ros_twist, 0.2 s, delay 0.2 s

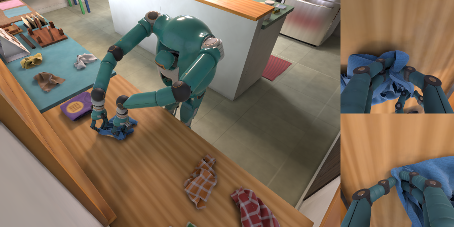R 634 -40 814, 28 7 -96, -96 -6 -28, 5, tips 0 -11 144, 12 11 145, -12 12 146. L 571 76 828, 25 -9 -96, 97 4 25, 1, tips 0 8 142, 12 -11 144, -12 -10 145. Base. Camera 827 775 1761, -46 -49 -74, -73 68 0

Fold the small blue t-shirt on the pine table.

right_twist: {linear: {x: -0.033, y: -0.036, z: 0.104}, angular: {x: -0.04, y: 0.03, z: 0.23}}
right_gripper: {position: 0.021}
right_thumb: {thumb_x: 0.000, thumb_y: -0.012, thumb_z: -0.003}
right_index: {index_x: 0.000, index_y: 0.008, index_z: -0.003}
right_middle: {middle_x: 0.000, middle_y: 0.012, middle_z: 0.001}
left_twist: {linear: {x: 0.000, y: 0.000, z: 0.000}, angular: {x: 0.00, y: 0.00, z: 0.00}}
left_gripper: {position: 0.000}
left_thumb: {thumb_x: 0.000, thumb_y: 0.000, thumb_z: 0.000}
left_index: {index_x: 0.000, index_y: 0.000, index_z: 0.000}
left_middle: {middle_x: 0.000, middle_y: 0.000, middle_z: 0.000}
cmd_vel: {linear: {x: 0.000, y: 0.000}, angular: {z: 0.00}}
